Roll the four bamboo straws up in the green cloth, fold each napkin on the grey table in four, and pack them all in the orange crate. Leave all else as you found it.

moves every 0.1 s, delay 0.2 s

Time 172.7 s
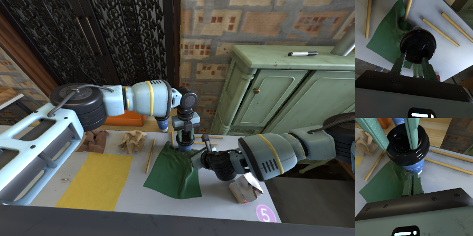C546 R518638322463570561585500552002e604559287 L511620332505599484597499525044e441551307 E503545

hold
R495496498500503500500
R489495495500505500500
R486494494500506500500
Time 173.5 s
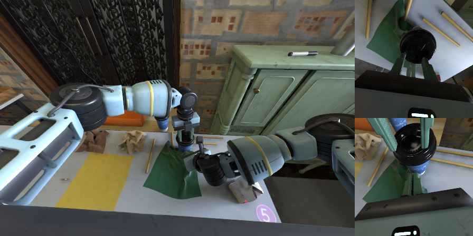C546 R512637320471570565591499541002e597562290 L511620331505599484597499525044e441551306 E503545

hold
R502495500500494501500e509491498
R507495503500488501500e518485494
R510495504500485502500e523483491
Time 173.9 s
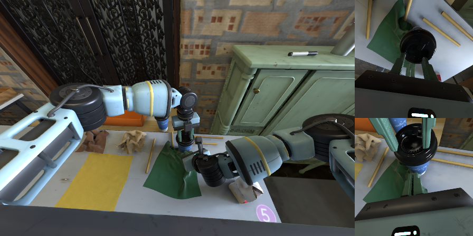C546 R512637320471570565591499542002e596563290 L511620331505599484597499524044e441551307 E503545

R511496505500484501500e522484490
R511496505500485501500e519485491
R512496506501485501500e517484491
R513497506501485500500
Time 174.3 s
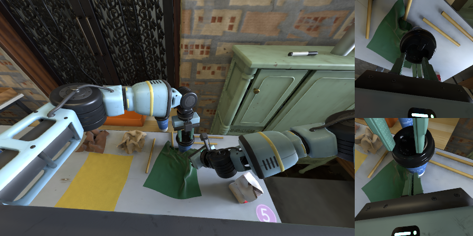C546 R516636322457570557580500560002e604557288 L511620331505599484597499524044e441551307 E503545

R513496506501487500500
R510496504500492500500
hold
hold
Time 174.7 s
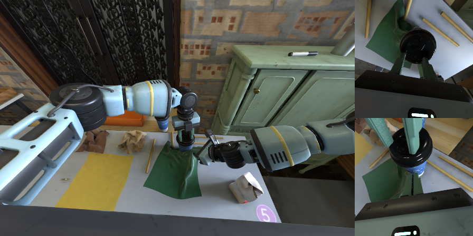C546 R520637324446570547566501575002e609551285 L512620332506599484597499525044e441551307 E503545

hold
hold
R499496500501507500500
R494496497501513500500
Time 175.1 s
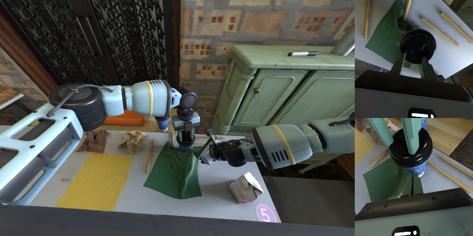C546 R520637324445570546565501576002e610550285 L512620332506599484597498525044e441551307 E503545

R492495495501515500500
R491496494501515500500 L495513499
R490496494501515500500
R488495493500515500500e481512509
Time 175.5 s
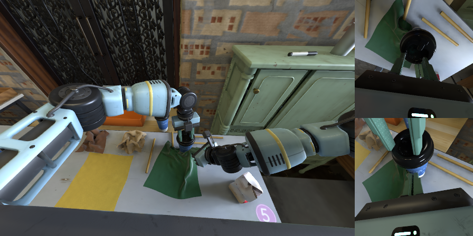C546 R517636323454570555577500564002e607554286 L512620332506599484597498525044e441551307 E503545

R488495493500515500500e478511510
R489496493500514500500e479511509
R492496495501509501500e486508505
hold
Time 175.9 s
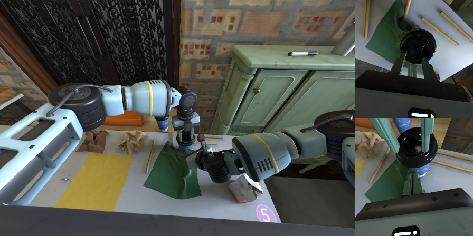C546 R513635320466570563588500548002e600559289 L512620332506599484597498525044e440551307 E503545

hold
hold
R503495501500494501500
R508494503500487501500
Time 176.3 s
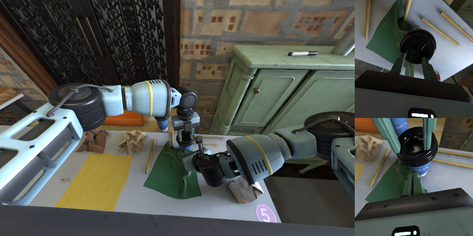C546 R512635320471570566591499541002e596561291 L511620332506599484597498524044e440551307 E503545

R510494505500485501500
R511495505500485501500
R511494505501485501500e518482491
R512493506501485500500
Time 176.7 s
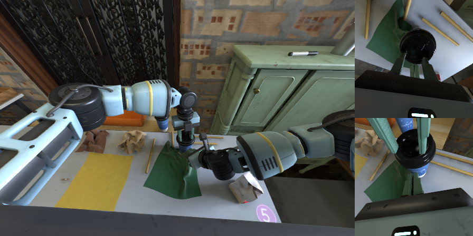C546 R515634321460570559583500556002e603557288 L511620332506599484597498524044e440551307 E503545

R513493507501485500500
R513496506500487500500
R510495505501492500500
hold
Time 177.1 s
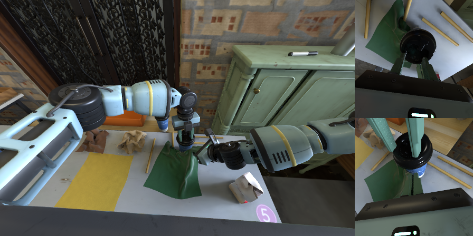C546 R519634323447570549568501573002e609550285 L512620332506599484597498525044e441551307 E503545

hold
hold
R499496500500507500500
R495496497500513500500
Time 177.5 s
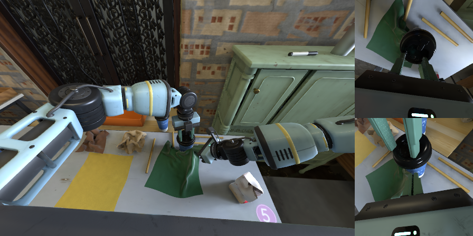C546 R521633324445570546565501576002e611548284 L512620332507599484597498526044e441551307 E503545

R492496495501515499500
R490496494501516499500
R489497494500516500500e483513509
R489498494500515500500e480512510
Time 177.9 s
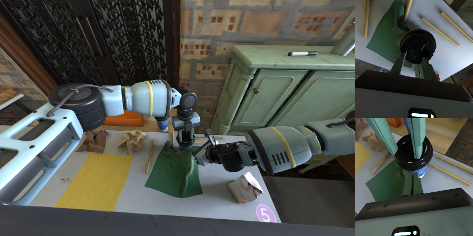C546 R517632322454570555577500564002e608552286 L512620332506599484597498525044e440551307 E503545

R489498494500514500500e479513509
R489498494500513500500e479514508
R493498496500509501500e486508505
R496498498
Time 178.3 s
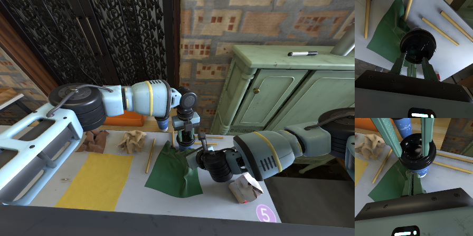C546 R513632320467570564589500546002e600557290 L512620332506599484597498525044e440551307 E503545

hold
hold
hold
R503498502500493500500
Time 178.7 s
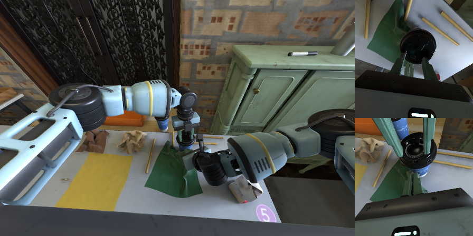C546 R512632319471570566592500540002e597559291 L511620332506599484597498524044e440551307 E503545

R508497504500487500500
R512496506500485501500
R512496506500485501500e522484489
R512496506500485500500e517480491
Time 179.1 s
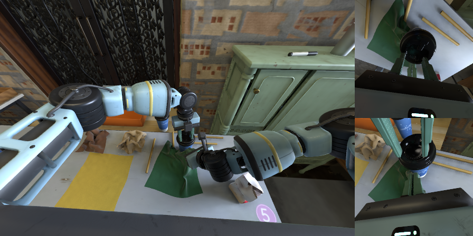C546 R514631320464570562586500551002e601557289 L512620332506599484597498524044e441551307 E503545

R512496507501485500500
R513495507501485500500
R514494506501487500500
R511496504500492500500
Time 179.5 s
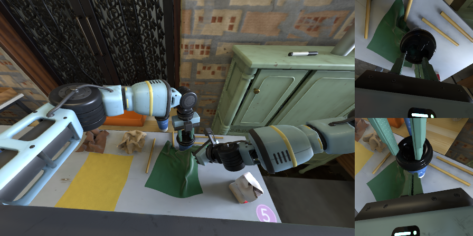C546 R519631322451570552573500569002e609550285 L512620332506599484597498525044e441551307 E503545

hold
hold
hold
hold
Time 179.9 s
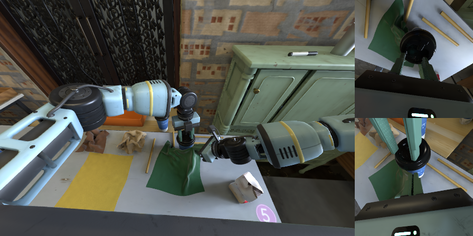C546 R521630323445570546565501576002e612546283 L512620332506599484597498525044e441551307 E503545

R498498500501507500500
R493497498501513500500
R491497495500515499500
R490498495500515499500e484510510
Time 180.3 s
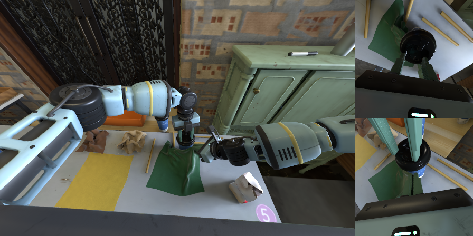C546 R520630323448569550569501572002e611547284 L512620332506599484597498525044e441551307 E503545

R489498494500515500500e482512510
R488498494500515500500e480513510
R488499494500515500500e478513511
R489499494500513500500e478512510
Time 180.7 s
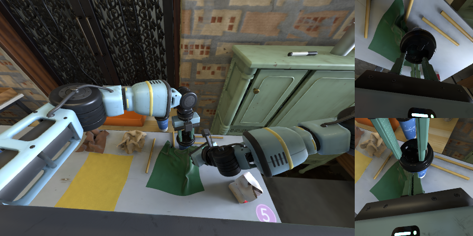C546 R516629321459570559582500557002e606552287 L512620332506598484597498525044e441551307 E503545

R493499496500508500500e486508506
Re495502502
hold
hold
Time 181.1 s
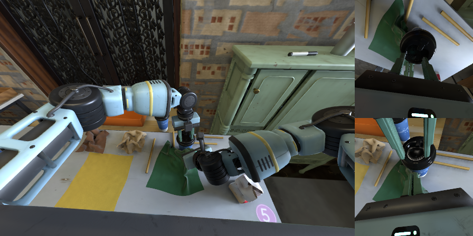C546 R512629319471570566591499541002e597557291 L512620331506598484597498525044e441551307 E503545

R498498499
R500498500500497501500
R506497503500491501500
R513495506500486501500
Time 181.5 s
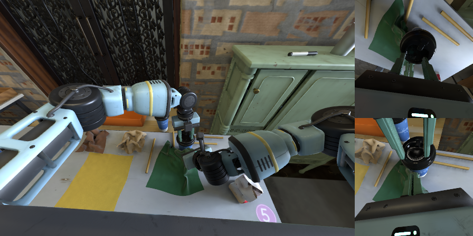C546 R512629319471570565591500541002e597557291 L512620331506598484597498524044e441551307 E503545

R516495506500484500500e527480486
R516494506500484500500e524479486
R516494506500484500500e523479486
R516494504500487500500e519482487
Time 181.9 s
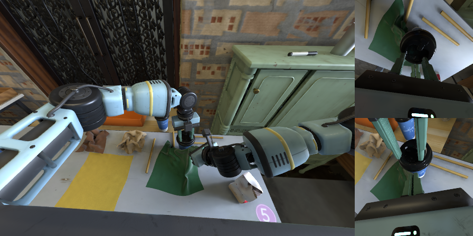C546 R516628320460570560583500555002e606552287 L512620332506599484597498524044e440551307 E503545

R512494503501493500500e512489491
Re505495496
hold
hold
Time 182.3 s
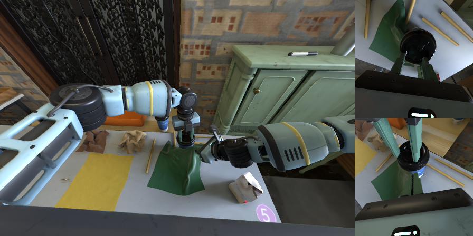C546 R521626322449570551571500570002e613546283 L512620332506598484597498525044e441551307 E503545

hold
R498496498500507500500
R492495495500513500500
R489495494500516499500
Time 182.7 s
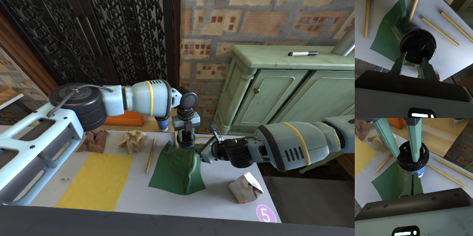C546 R521626322450570552572500569002e613546282 L512620331506598484597498525044e441551307 E503545

R488496493500516499500
R487496493500516500500e475511514
R488496493500515500500e474510513
R492497496500510500500e482506509
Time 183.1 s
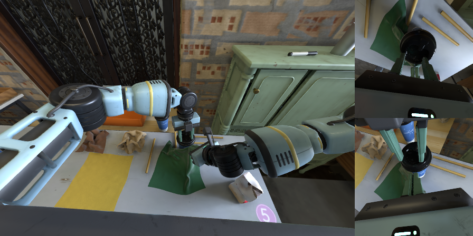C546 R516625319461570560584500554002e606551287 L512620331506598484597498525044e441551307 E503545

hold
R499498499
hold
R499498499
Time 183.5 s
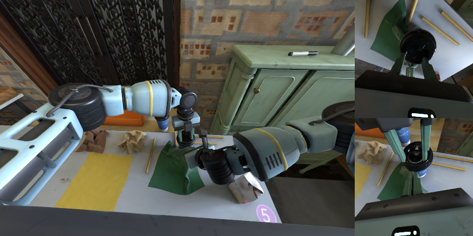C546 R513624318471570565591500541002e599553291 L512620331506598484597498525044e441551307 E503545

R500498499500498500500
R505496502500493500500
R511495506500487500500
R514494507500484501500
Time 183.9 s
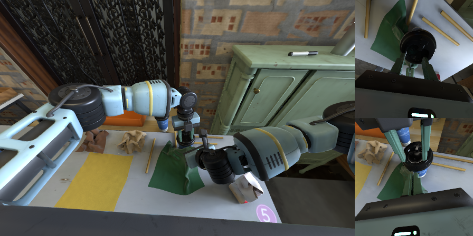C546 R514624318469570565590500543002e600553290 L512620331506598484597498525044e441551307 E503545

R514494507500484501500e525481484
R514494507500485500500e520479486
R514493507501486500500e516479487
R511494504501492500500e510487491
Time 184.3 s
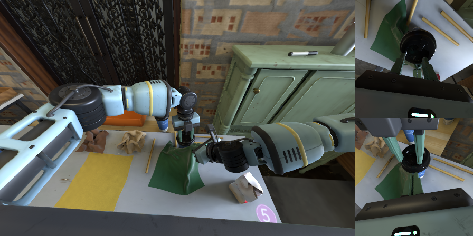C546 R518622321455570556578501562002e609547285 L512620331506598484597498525044e441551307 E503545

Re506495495
hold
hold
hold
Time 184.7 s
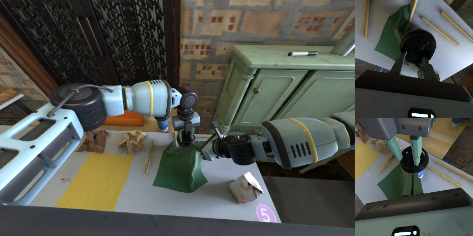C546 R521621322449570551571501570002e613542282 L512620331506598484597498525044e441551307 E503545

R506503501499497498500
R508508501499493497500
R509511501498492497500
R510513500498492497500
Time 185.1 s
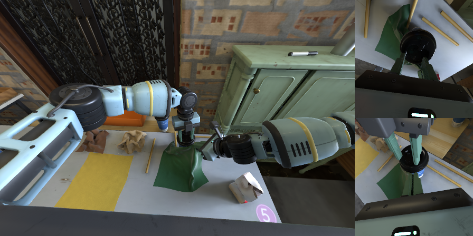C546 R522622322449571549569500573002e614542282 L512620331506598484597498525044e441551307 E503545

R509513500498491497500
R509513500498492496500
R510513500497492496500
R510513500497492496500
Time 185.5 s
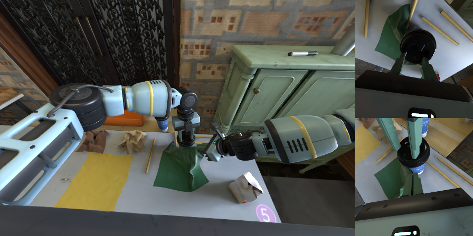C546 R525627321445573540558500581002e613539282 L512620331506598484597498525044e441551307 E503545

R508509501
hold
R506503502
hold
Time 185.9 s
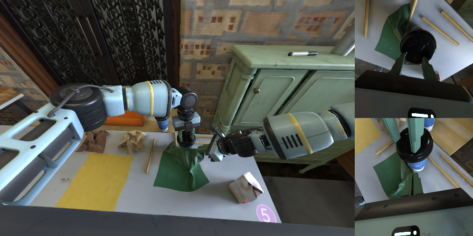C546 R526631320443576533551501586002e610536283 L512620331506598483597498525044e441551307 E503545

hold
hold
hold
hold
